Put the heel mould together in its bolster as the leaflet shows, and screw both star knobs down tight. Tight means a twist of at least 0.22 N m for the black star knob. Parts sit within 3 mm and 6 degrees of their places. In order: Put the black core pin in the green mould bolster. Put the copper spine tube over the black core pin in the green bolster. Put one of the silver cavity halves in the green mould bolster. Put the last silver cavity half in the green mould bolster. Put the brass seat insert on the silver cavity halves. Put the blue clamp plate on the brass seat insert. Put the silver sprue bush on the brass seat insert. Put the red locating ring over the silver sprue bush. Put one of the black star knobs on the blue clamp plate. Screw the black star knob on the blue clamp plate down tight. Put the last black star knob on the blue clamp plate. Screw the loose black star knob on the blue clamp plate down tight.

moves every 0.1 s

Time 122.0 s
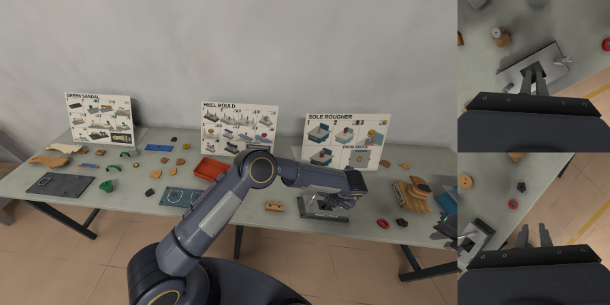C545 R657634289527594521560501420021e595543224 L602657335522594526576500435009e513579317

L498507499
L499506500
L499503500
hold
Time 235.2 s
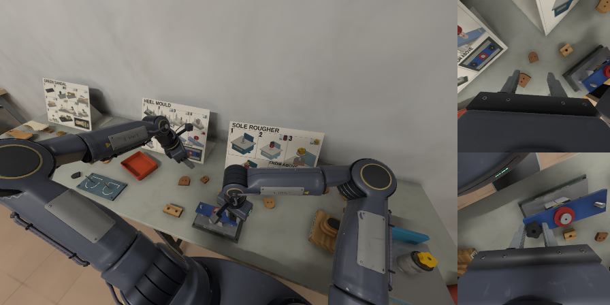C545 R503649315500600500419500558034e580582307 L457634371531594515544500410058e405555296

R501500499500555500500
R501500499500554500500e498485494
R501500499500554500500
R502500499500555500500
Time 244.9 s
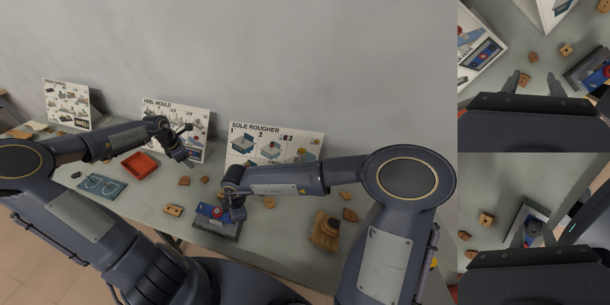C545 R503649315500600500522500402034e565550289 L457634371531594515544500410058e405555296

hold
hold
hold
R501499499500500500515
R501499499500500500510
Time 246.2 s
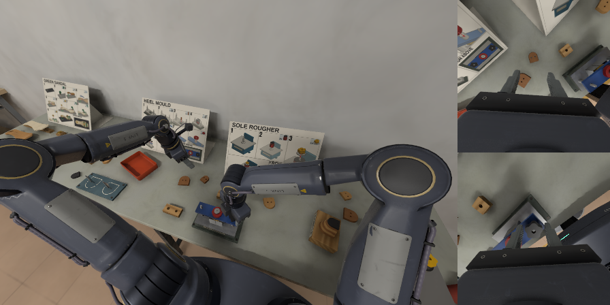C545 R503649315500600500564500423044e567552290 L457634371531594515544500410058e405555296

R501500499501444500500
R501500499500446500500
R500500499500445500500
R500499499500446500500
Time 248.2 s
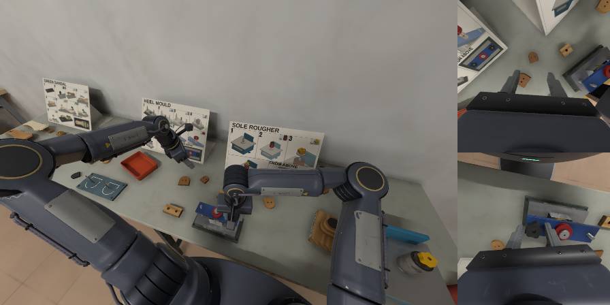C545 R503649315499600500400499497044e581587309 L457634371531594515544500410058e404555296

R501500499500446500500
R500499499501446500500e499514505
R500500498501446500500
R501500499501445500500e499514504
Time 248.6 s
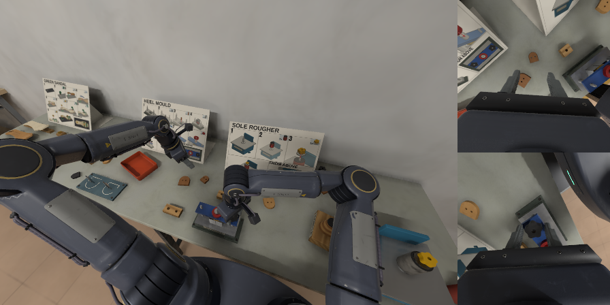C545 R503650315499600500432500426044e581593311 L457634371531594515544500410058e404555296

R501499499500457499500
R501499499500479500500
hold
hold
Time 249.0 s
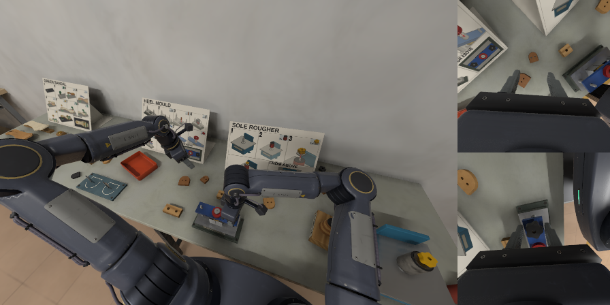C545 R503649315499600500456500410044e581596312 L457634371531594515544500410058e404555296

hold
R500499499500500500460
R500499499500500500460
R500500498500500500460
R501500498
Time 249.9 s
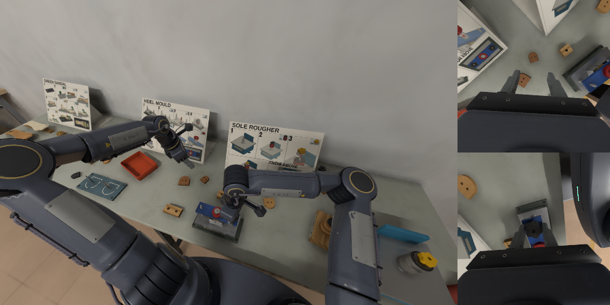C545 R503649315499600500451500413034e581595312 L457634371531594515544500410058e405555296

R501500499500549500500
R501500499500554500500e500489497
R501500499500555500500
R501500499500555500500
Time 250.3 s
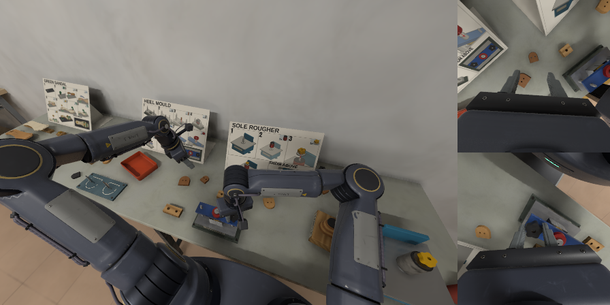C545 R503650315500600500402500481034e581590310 L457634371531594515544500410058e404555296

R501500499500555500500e498488496
R501500499500555500500
R501500499500555500500
R501500499499555500500
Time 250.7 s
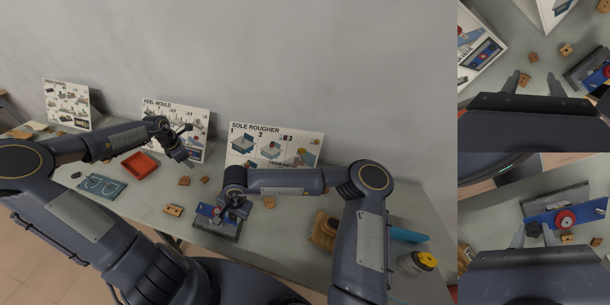C545 R503649315500600500419500558034e580583308 L457634371531594515544500410058e405555296

R501500499499554500500e498487495
R501500499500555500500
R501500499500554500500
R501500499500554500500e497485493
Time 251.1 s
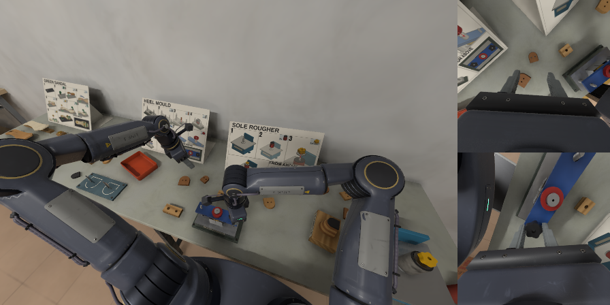C545 R503649315500600500485500599034e579577305 L457634371531594515544500410058e405555296

R501500499500555500500
R501500499500556500500
R501500499500554500500e495485493
R501500499500554500500
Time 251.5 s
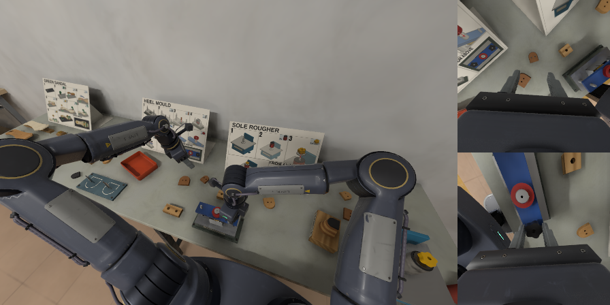C545 R503650315500600500562500579034e577570302 L457634371531594515544500410058e405555296

R501500499500555500500
R501500499500554500500
R501500499500555500500
R501500499500556500500e493486490
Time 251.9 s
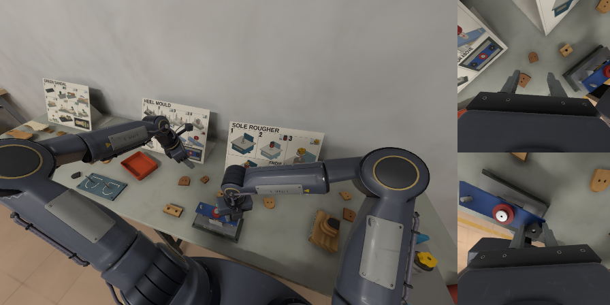C545 R503650315500600500599500510034e574562298 L457634371531594515544500410058e405555296

R501500499500555501500
R501500499500555501500
R501500499500554500500
R501500499500554500500
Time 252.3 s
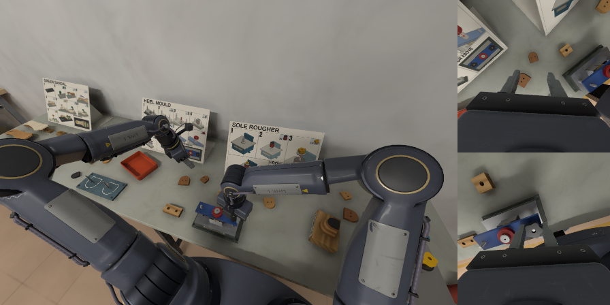C545 R503649315500600500576500435034e569556293 L457634371531594515544500410058e405555296

R501500499500555500500
R501500499500555500500
R501500499500543500500e493492493
R501500499500521500500
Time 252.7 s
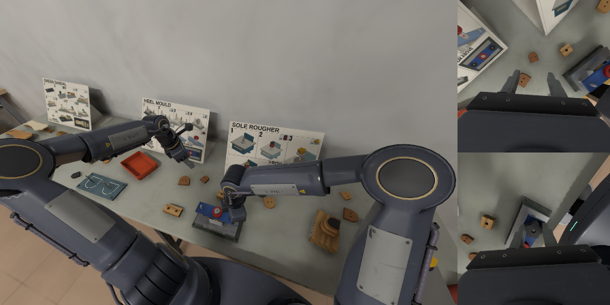C545 R503649315500600500519500402034e565551289 L457634371531594515544500410058e405555296

hold
hold
R501500499500519500500
R501500499500533500500
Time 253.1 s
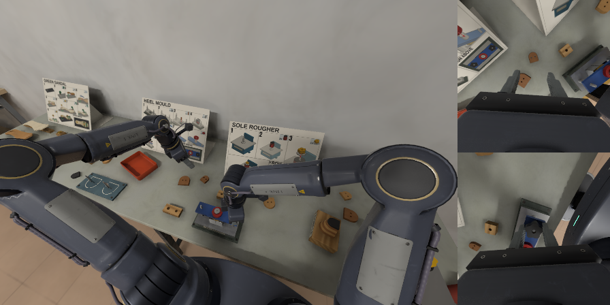C545 R503649315500600500501500400035e564550288 L457634371531594515544500410058e405555296

R500499499500525500500
R500499499
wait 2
R501499499501501500511
hold
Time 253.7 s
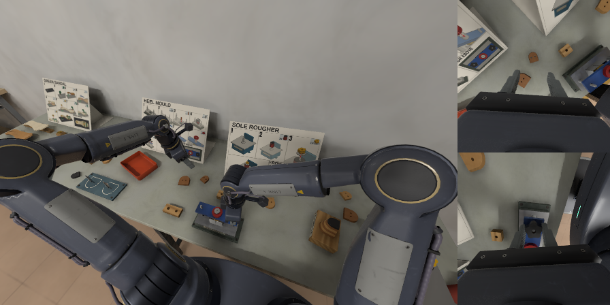C545 R503649315500600500486500401033e563549287 L457634371531594515544500410058e405555296

hold
hold
R500500499500500500500
hold
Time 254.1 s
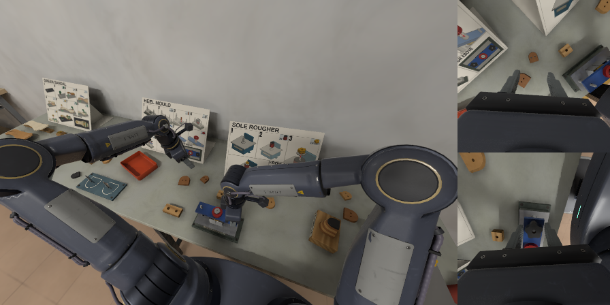C545 R503649315500600500486500401044e563548287 L457634371531594515544500410058e405555296

R500499499500491500500
R501499498500474500500
R501500498500462500500
R501500499500457500500
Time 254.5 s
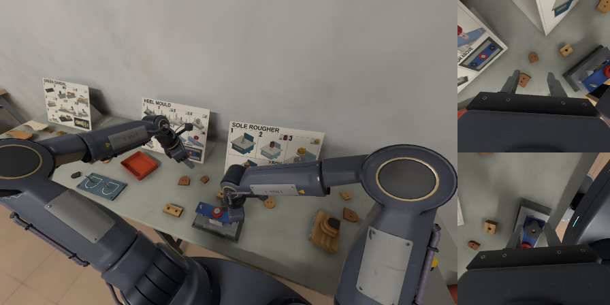C545 R503649315500600500518500402044e565550288 L457634371531594515544500410058e405555296

R500500499500457500500
R500499499500459501500
R501499499500458500500
R501500499501457500500e510512511
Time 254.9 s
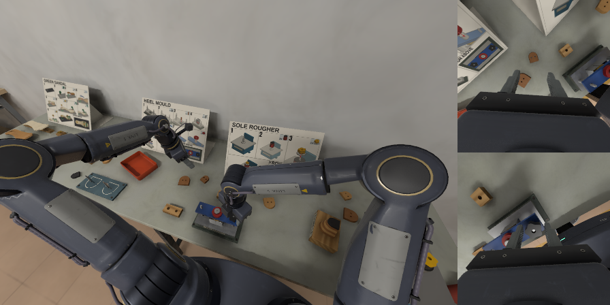C545 R503649315500600499572500431044e569555292 L457634371531594515544500410058e405555296

R500500499501467500500
R501500499500484500500
hold
hold
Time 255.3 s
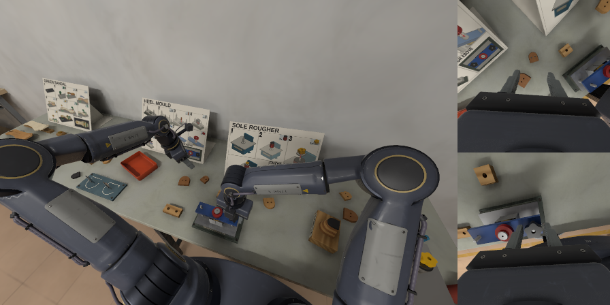C545 R503650315500600500590500456044e571558294 L457634371531594515544500410058e404555296

R500499498500500501460
R500499498500500501460
R501499499500500500460
hold
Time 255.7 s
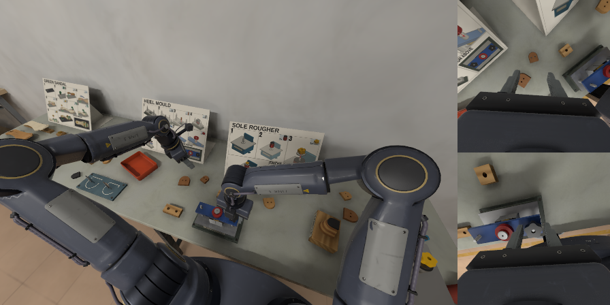C545 R503650315500600500590500456036e571557294 L457634371531594515544500410058e404555296

hold
R501500498500500500466
R501500498500503500500
R501500498500518500500
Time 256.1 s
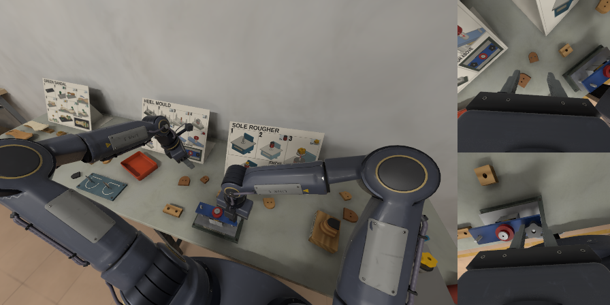C545 R503650315500600500588500453033e571557294 L457634371531594515544500410058e404555296

R501500498500534500500
R501500498500542500500
R501500499500541500500
R501500499500528500500
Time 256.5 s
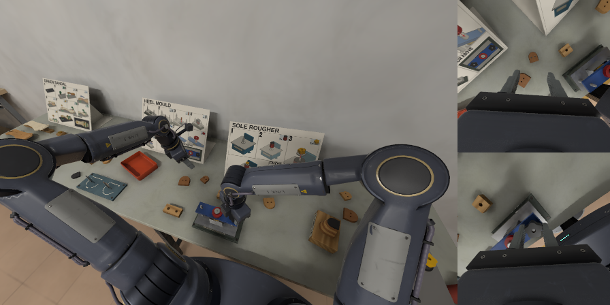C545 R503650315500600500552500415035e567553291 L457634371531594515544500410058e405555296

R502500499500513500500
R501500499
hold
R501500499500502500518
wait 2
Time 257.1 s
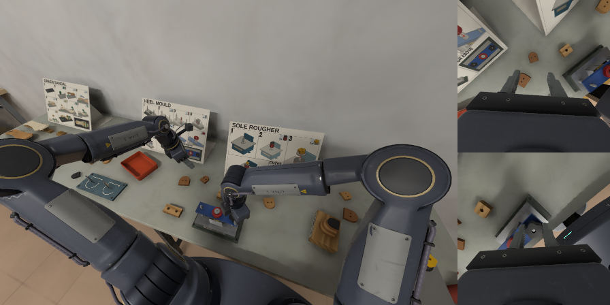C545 R503650315499600500548500412034e567553290 L457634371531594515544500410058e405555296

hold
hold
hold
hold
hold
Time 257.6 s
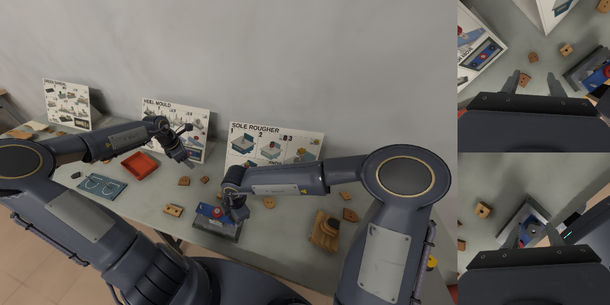C545 R503650315500600500547500411052e567552290 L457634371531594515544500410058e405555296

R501486499
R503473499
R516470500501498498500
R530473501502495497500
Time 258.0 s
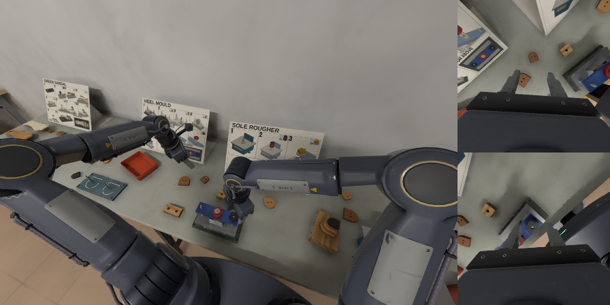C545 R507640315501600501548500413052e570549286 L457634371531594515544500410058e405555296

R543480503502494496500e529492476
R549488505502493496500
R553495511503492496500
R551500515504492496500
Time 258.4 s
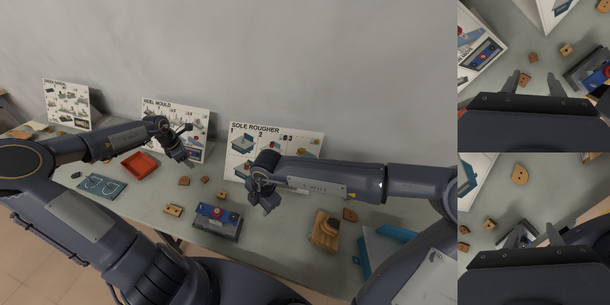C545 R525635318505600504556501417052e581546275 L457634371531594515544500410058e404555296

R550504519504493496500
R549506521504493496500
R549507523505493496500
R549507522505493496500
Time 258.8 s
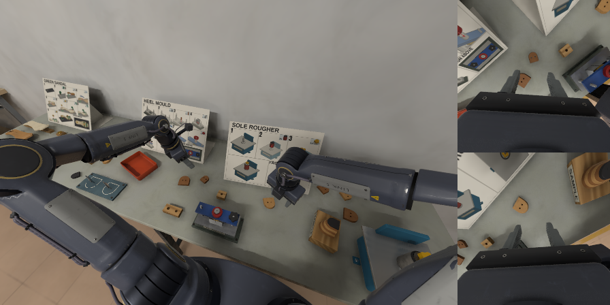C545 R549638329511599512566502425052e589547269 L456634371531594515544500410058e404555296

R549506522504492496500
R550506522504492496500
R548507522505493496500
R549507522505493496500
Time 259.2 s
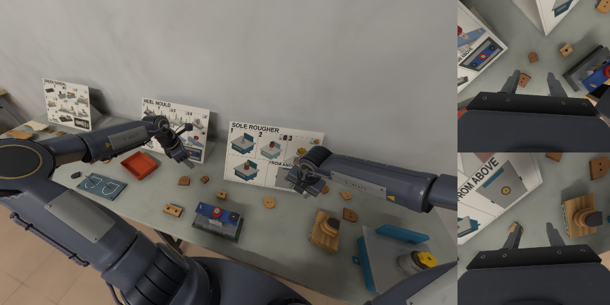C545 R570641338514597520574502433052e595549266 L456634371531594515544500410058e404555296

R549506523504493496500
R548506522504493497500e518513500
R549507523505493497500
R548507522505493496500
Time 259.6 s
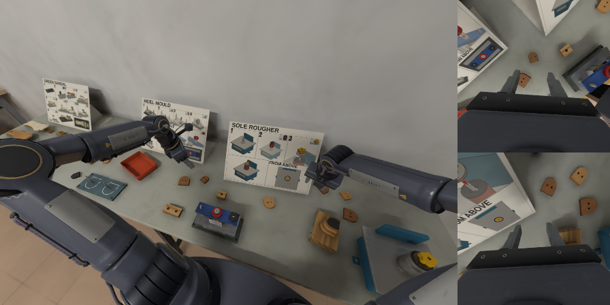C545 R591645348516595527581502442052e602554265 L456634371531594515544500410058e404555296

R549506523505492496500
R547506522505492496500
R546507523505493496500
R543508525505493496500
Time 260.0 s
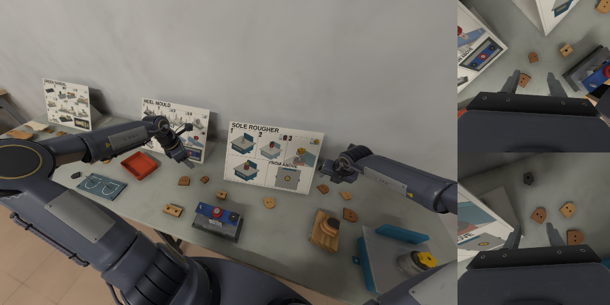C545 R611648359518592535587501451052e609561267 L456634371531594515544500410058e404555296

R536512529505493497500
R527516534505493497500
R517520540505492497500
R508521542505493498500
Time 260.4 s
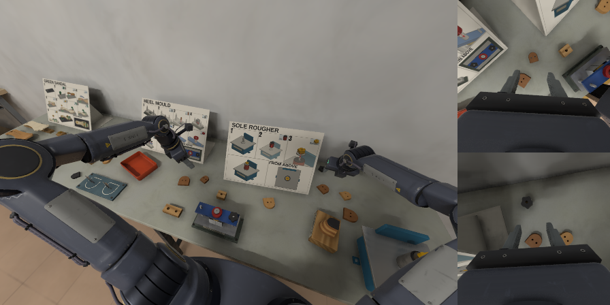C545 R622656374518589542592500461052e614573274 L456634371531594515544500410058e404555296

R503519536505494498500
R500514527504496499500
R499507514502498499500
R498501504
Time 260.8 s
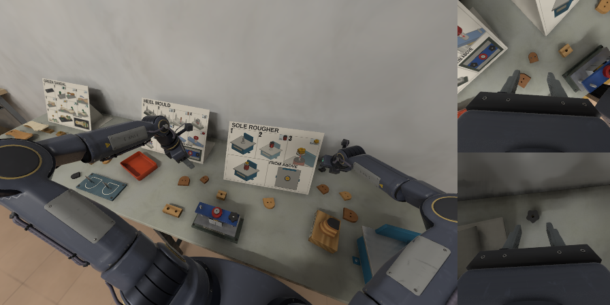C545 R623661383517587546594500466052e614582282 L456634371531594515544500410058e404555295

hold
hold
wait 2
R499499500
hold
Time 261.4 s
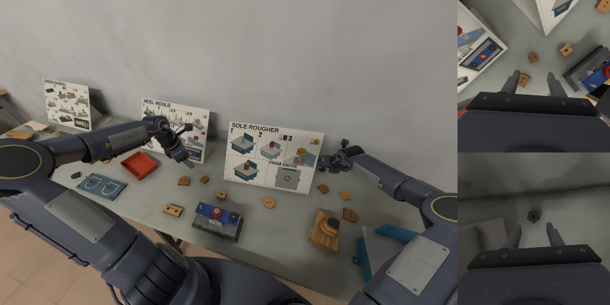C545 R622661383517587547594500466052e614582282 L456634371531594515544500410058e404555295

hold
R500499499
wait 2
R502508505
R504517510501501500500
R505523513
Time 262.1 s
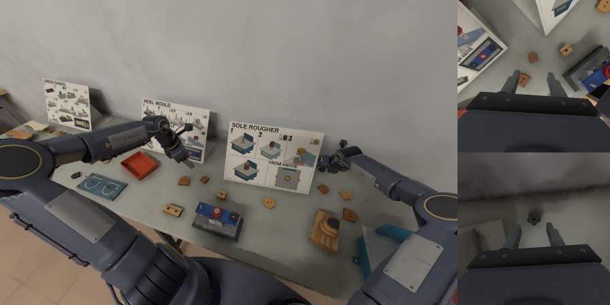C545 R623664386517587547594500466052e613585285 L456634371531594515544500410058e404555295

R505522513500501500500
R504519511
R503515508
R502509504501500500500
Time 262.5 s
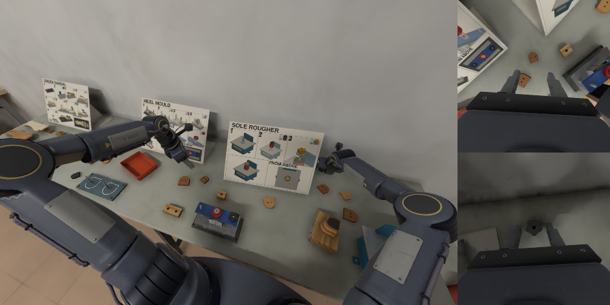C545 R625673391517587546594500465052e612594290 L456634371531594515544500410058e404555295

hold
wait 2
R500499499500500500460
R500499499500500500460
R500499499500500500460
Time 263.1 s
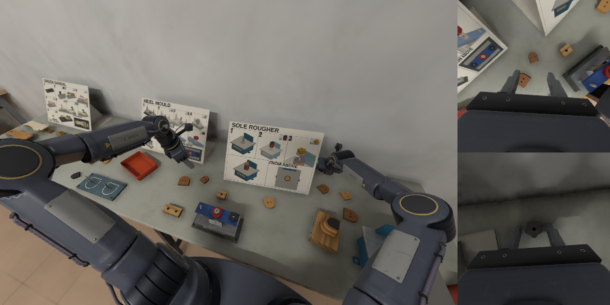C545 R625674391517587547594500465052e612595290 L456634371531594515544500410058e404555295

hold
R500499499500500500460
R500499499500500500466
hold
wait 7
